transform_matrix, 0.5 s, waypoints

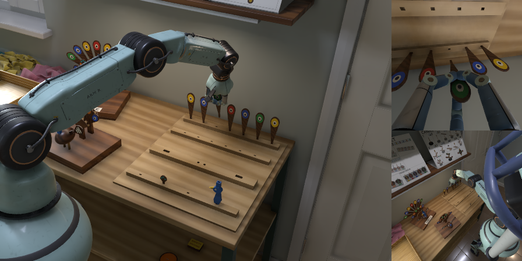R 750 -145 142, 35 20 -91, 44 82 35, 0, tips 0 -6 145, 6 3 146, -10 6 146. Base. Camera -496 -694 919, 74 38 -56, 47 -88 3
matrix: -0.823 0.444 0.354 0.750 0.530 0.823 0.202 -0.145 -0.202 0.354 -0.913 0.142; gripper: 0.000; thumb: 0.000 -0.006 0.145; index: 0.006 0.003 0.146; middle: -0.010 0.006 0.146
base: 0.000 0.000 0.000

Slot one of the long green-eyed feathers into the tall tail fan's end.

matrix: -0.824 0.444 0.353 0.745 0.530 0.823 0.203 -0.141 -0.200 0.355 -0.913 0.160; thumb: 0.000 0.004 0.139; index: -0.008 -0.005 0.136; middle: 0.006 -0.003 0.136
